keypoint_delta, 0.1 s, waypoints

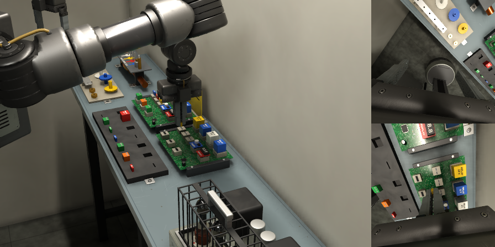R -28 684 1279, 0 100 0, 93 0 36, 4. L -431 533 1611, 0 100 0, 79 0 -61, 110. Base. Camera 1619, -1 48 88, 100 2 0

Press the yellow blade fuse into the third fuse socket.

R523513484506500501497500498 L499500501 B500500500
